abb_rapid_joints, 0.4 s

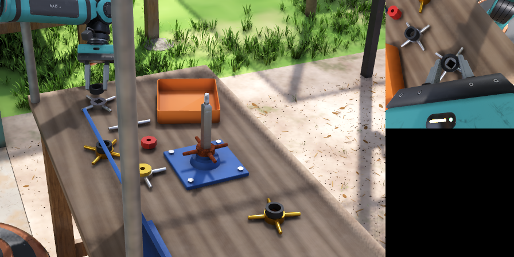R joints -26 -1 111 -23 100 -38, 514 126 66, -25 -55 -80, -91 41 0, 40. Camera 103 -1528 951, 34 78 -52, 92 -40 1
MoveAbsJ [-26.0,-1.4,110.7,-23.0,99.8,-37.9], vmax, fine, tool0;
g_MoveTo 40.0;

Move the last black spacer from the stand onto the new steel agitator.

MoveAbsJ [-25.7,-0.5,113.2,-23.2,96.8,-36.2], vmax, fine, tool0;
g_MoveTo 29.2;
